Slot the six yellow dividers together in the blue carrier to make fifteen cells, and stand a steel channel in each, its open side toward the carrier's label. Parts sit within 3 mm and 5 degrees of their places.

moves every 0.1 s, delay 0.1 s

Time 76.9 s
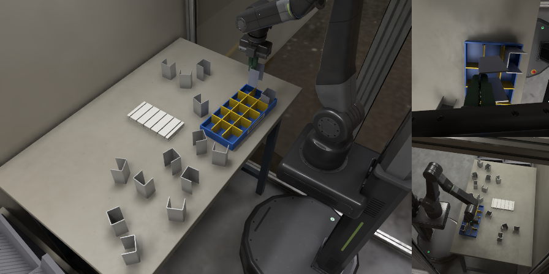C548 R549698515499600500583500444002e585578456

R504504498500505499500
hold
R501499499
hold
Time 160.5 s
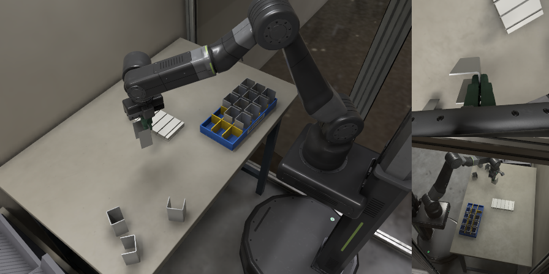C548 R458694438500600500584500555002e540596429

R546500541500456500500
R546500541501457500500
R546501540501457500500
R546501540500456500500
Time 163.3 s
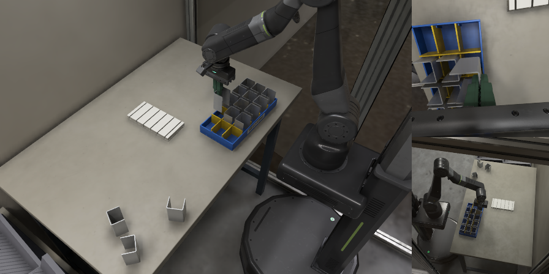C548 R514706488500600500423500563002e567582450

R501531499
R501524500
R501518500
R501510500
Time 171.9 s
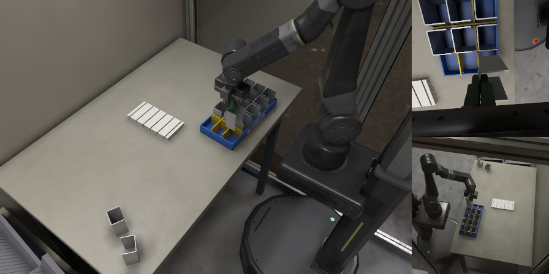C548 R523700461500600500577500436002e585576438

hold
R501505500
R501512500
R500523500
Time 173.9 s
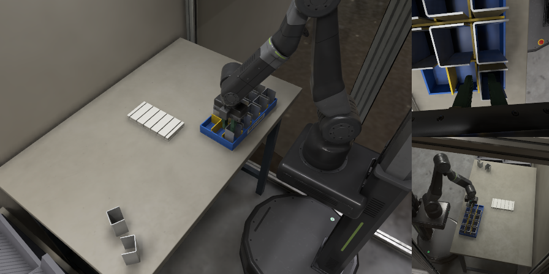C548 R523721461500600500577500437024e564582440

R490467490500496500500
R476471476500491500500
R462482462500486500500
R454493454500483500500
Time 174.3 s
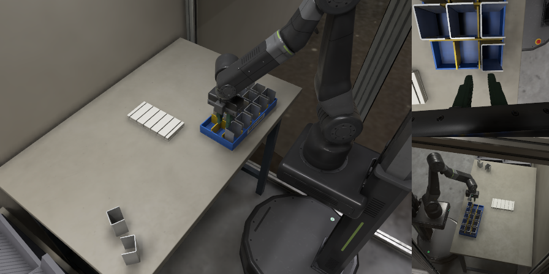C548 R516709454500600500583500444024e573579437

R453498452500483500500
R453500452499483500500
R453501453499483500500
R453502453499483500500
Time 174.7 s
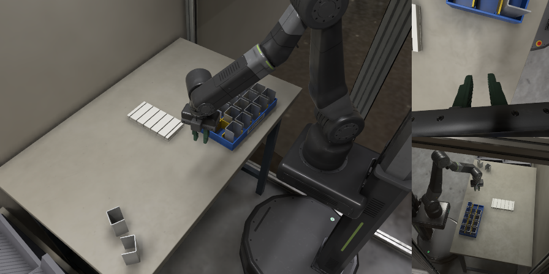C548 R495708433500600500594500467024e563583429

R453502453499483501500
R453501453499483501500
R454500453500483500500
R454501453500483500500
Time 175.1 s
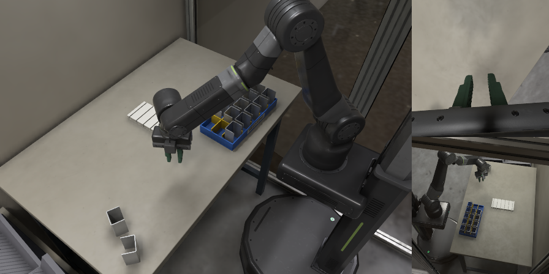C548 R475709413500600500600500491024e549591419

R454501453499483501500
R453501453499483501500
R453500454500483501500
R454501454500483501500
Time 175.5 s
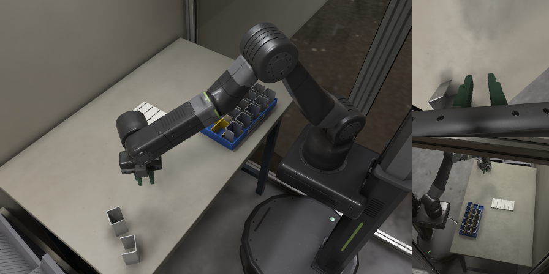C548 R454709393500600500599500517024e536604409

R456502455499483500500
R461504460499485500500
R468505468499488501500
R480506479500492501500
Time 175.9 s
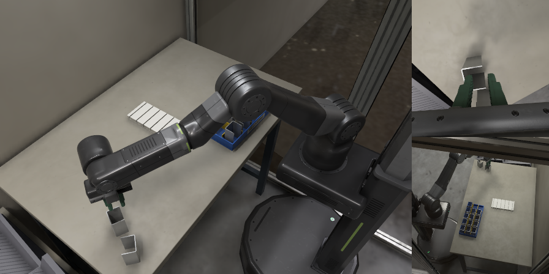C548 R436711375501600500592499539024e523623398

R490507489500496501500
R496504496
hold
hold
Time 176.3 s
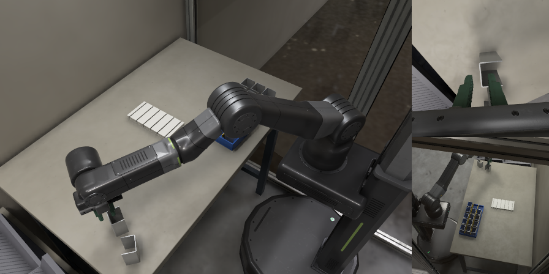C548 R431713370500600500590500544024e519632394

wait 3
R502499500
hold
R502498500
hold
hold
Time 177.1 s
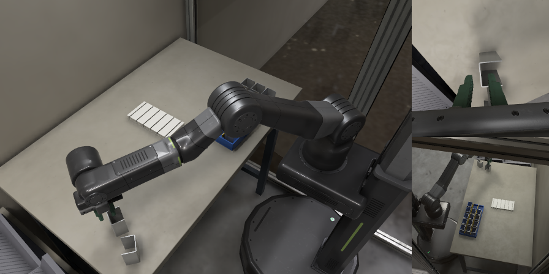C548 R431713370500600500590500544024e519632394

hold
R502506500
R502514500
R501522500
R501524501
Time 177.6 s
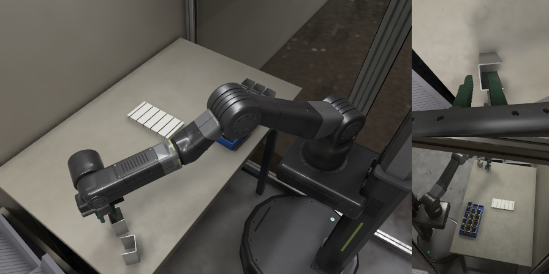C548 R432717370500600500590500544024e518633394

R501517501
R502506500499499500476
R502501500
R501499501500500500500
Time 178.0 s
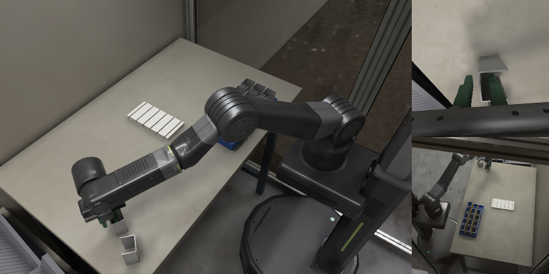C548 R432724370500600499589500545024e517635393

hold
R501499500
hold
R502498500
R502493500
R501485500
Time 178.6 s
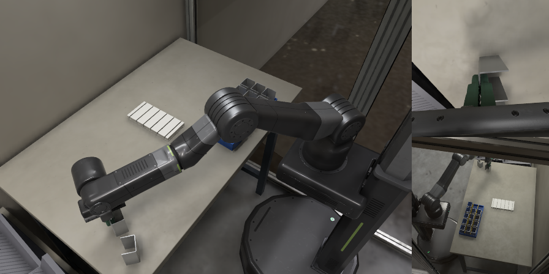C548 R432724370500600500589500545002e517636393

R501471500
R502458501
R507447507500502500500
R513444515500505500500
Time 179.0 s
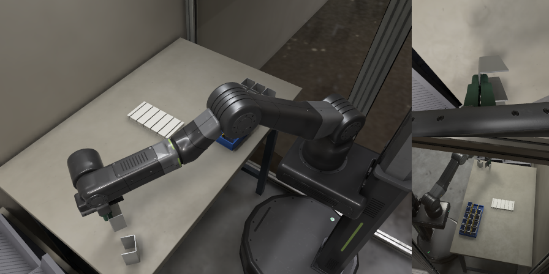C548 R432713370500600500589500545002e519631394

R525455529500510500500
R536472542500514500500
R542487550500516500500
R543495551500517500500
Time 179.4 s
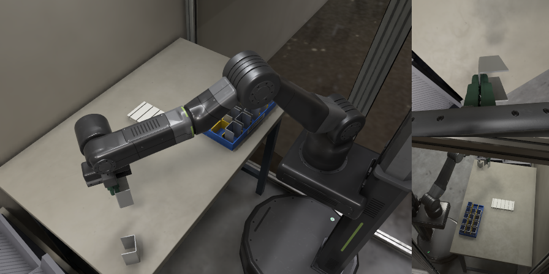C548 R441695382500600499595500532002e529613402

R543500551501517499500
R543501551501517499500
R543501551500517500500
R544500552500517500500
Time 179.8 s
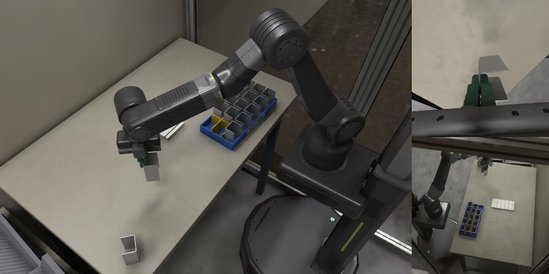C548 R459695403500600500600500508002e543596414

R544500552501517499500
R543500551501517499500
R543500551500517500500
R543500551500517500500
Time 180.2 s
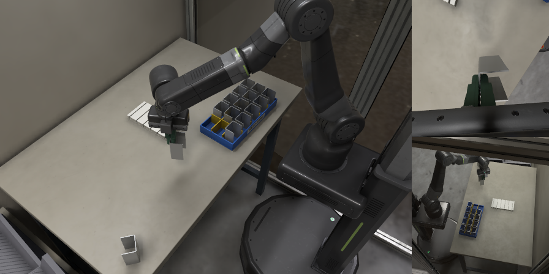C548 R478695425500600500598500482002e556587425

R543501551501517500500
R542501551501517499500
R543501551500517499500
R541502550500516500500
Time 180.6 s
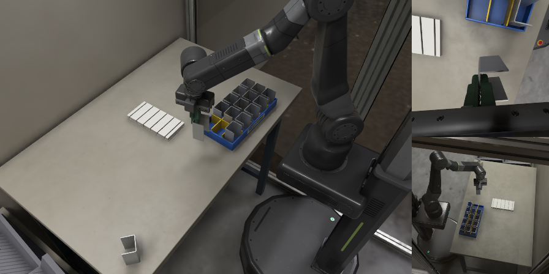C548 R496696447500600500591500458002e568581434

R536504544501514500500
R529505536501512499500
R519507523501508499500
R510507513501504500500
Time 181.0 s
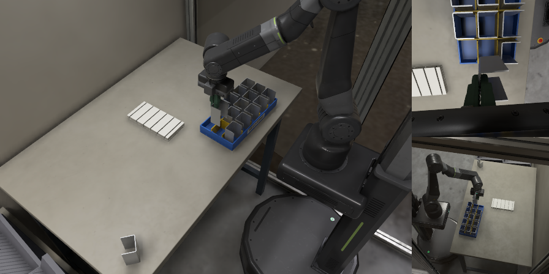C548 R512698465500600500579500439002e576578440

R504504505
R501501501500500500500
hold
R500499500
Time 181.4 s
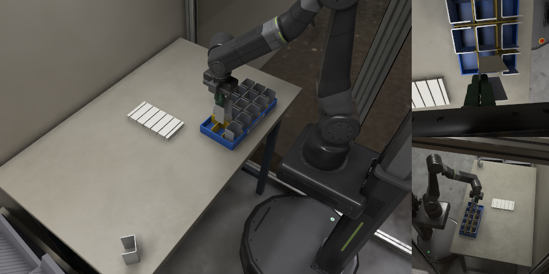C548 R514700469500600500577500436002e576578441

hold
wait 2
R500500500
hold
hold
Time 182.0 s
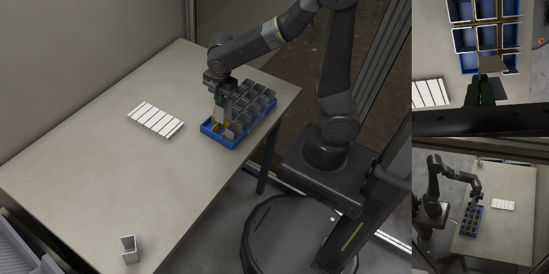C548 R514700469500600500577500437002e576578441

hold
R501505500
R501512500
R501523500499500500500
R501531500
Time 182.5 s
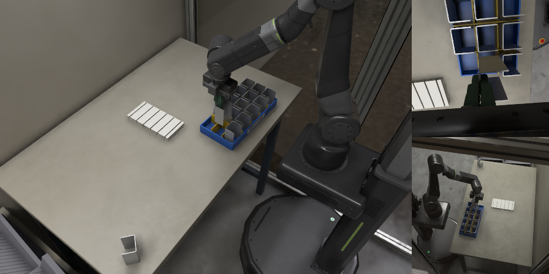C548 R514703469500600500577500437002e574579441

R501534500
R501531500
R501525499
R501518499
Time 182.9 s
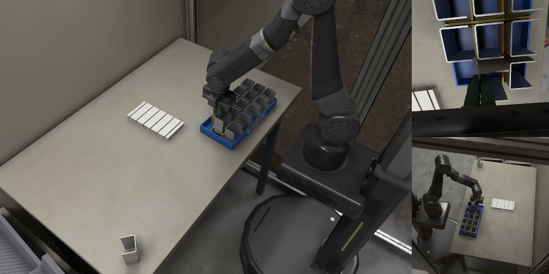C548 R514717469500600499577500437002e562583443

R501510500
R501504500500500500522
hold
R501500500
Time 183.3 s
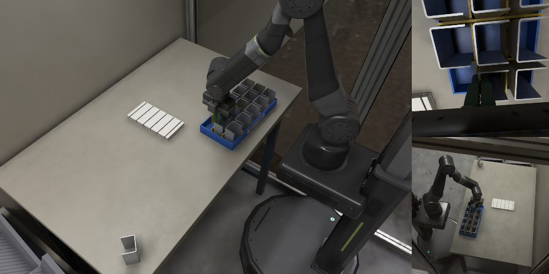C548 R514722469500600499577500437002e557586444

hold
R501500500
hold
R501499500
R501493500
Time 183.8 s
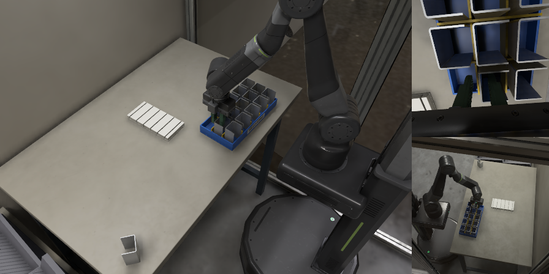C548 R514723469500600499577499437024e557586444

R500485499
R498474494500499501500
R494467486500497500500
R484472467500493500500
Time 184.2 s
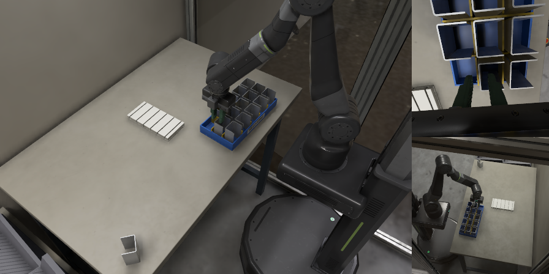C548 R513715467500600499578500437024e563583443

R475483450500489500500
R470493441500487500500
R470498439500486500500
R470500439500486500500
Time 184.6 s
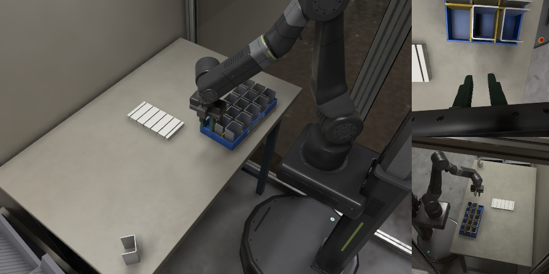C548 R502708446500600500587500451024e565582434

R469501439499487500500
R469502439499487500500
R469501439499487500500
R470501439499487500500
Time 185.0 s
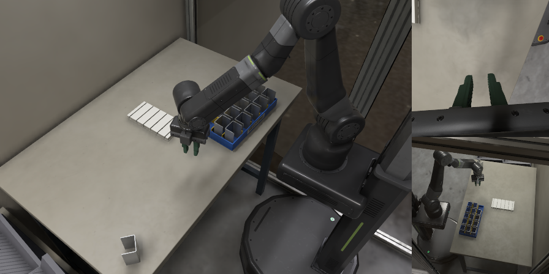C548 R489709420500600501595500469024e557586423

R470501439499486501500
R469501440499486501500
R469501440499487500500
R469501440499487500500
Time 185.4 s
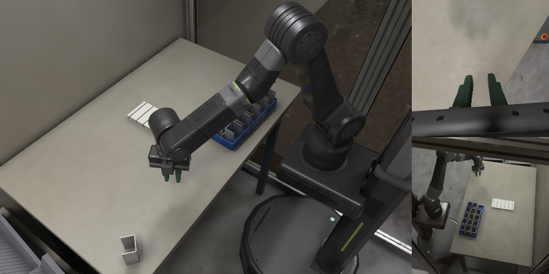C548 R475709394500600500599500489024e549593411

R470501439499487500500
R470501440500487501500
R471502442500487501500
R474504449499488500500
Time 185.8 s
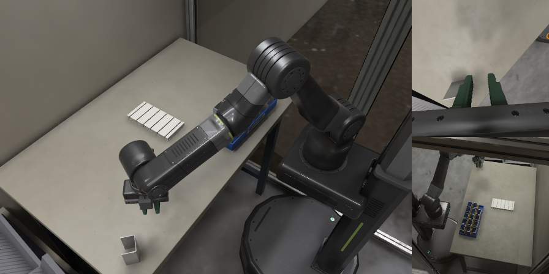C548 R461709368500600501600500508024e540605397

R479506458499490500500
R486508473499494501500
R493507486499497501500
R498504495
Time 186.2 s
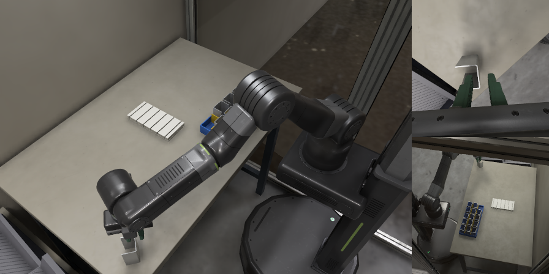C548 R453712352500600500598500520024e533618387

hold
hold
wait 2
R501506500
R501514500
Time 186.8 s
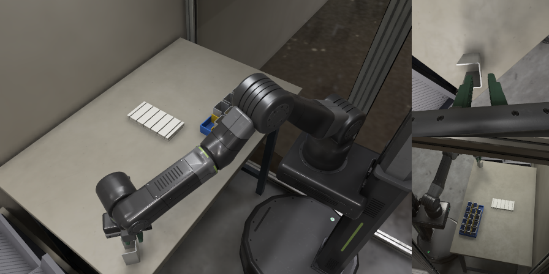C548 R453713352500600500598500521024e532619386

R501522500
R501524500
R501517501
R501507501500499500476
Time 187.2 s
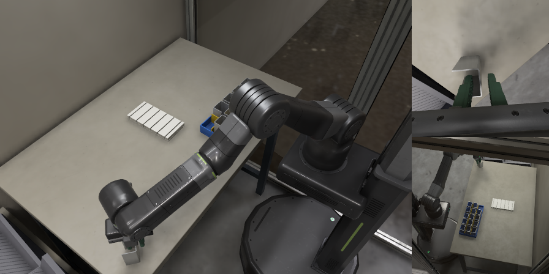C548 R453722351500600500598500521024e530623384

R501501501
hold
hold
hold
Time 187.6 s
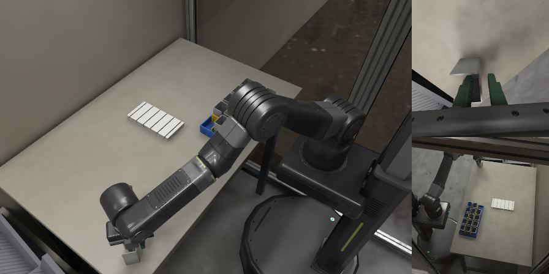C548 R453724351500600500598500522015e530624384

hold
R501498500
R501492500
R501484500
R501470501
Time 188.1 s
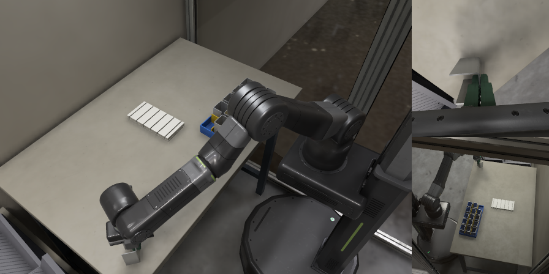C548 R453723351500600500598500522002e530624384

R501456502
R505445510500495501500
R510444522500489500500
R517457540500480500500
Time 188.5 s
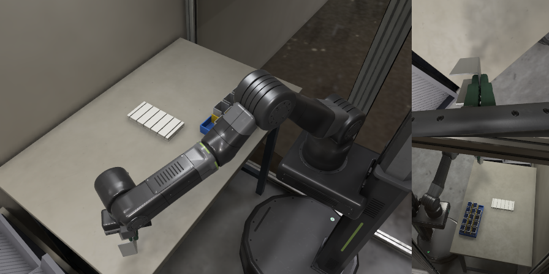C548 R453706353500600500597500524002e534616388

R522475555500473500500
R526490563500469500500
R527497564501468500500
R527501564501467500500
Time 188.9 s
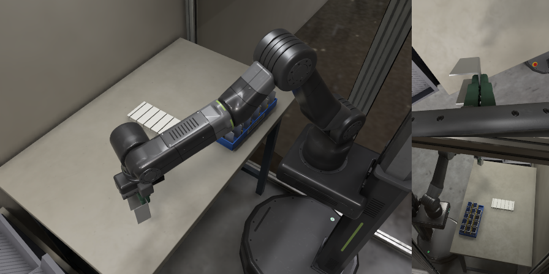C548 R462694374499600499582501557002e544600401

R526501564501467499500
R526501565501467499500
R526501565500467500500
R527501564500467500500
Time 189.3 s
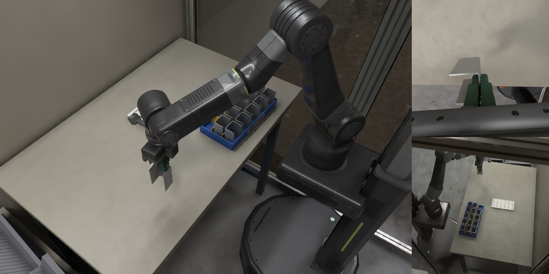C548 R473695401500600500545500589002e553590415

R527500564501468500500
R527500564501468500500
R527501564501467500500
R526501565501467500500
